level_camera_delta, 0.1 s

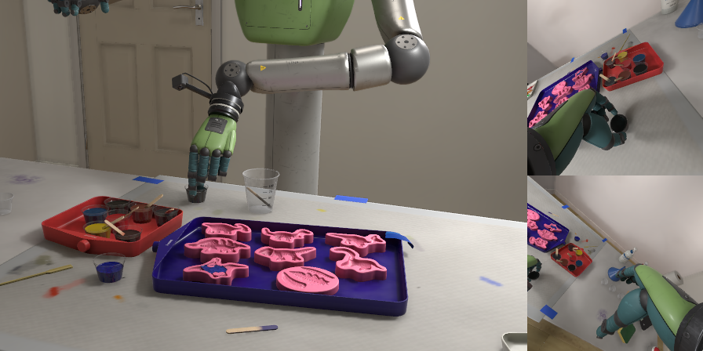R -331 55 1225, 0 100 0, -29 0 -96, 96, tips 15 -12 123, 21 106 124, 4 106 125, -13 107 122, -28 104 102. L -118 369 1111, -18 98 0, 15 3 99, 23, tips 15 -20 125, 15 -72 126, 6 -43 74, -10 -40 66, -21 -39 60. Camera 400, 1 30 95, 100 -2 0

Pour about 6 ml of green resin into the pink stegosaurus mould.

L500500500500500500484t501492498i501504498m500500498r500500498l500500498
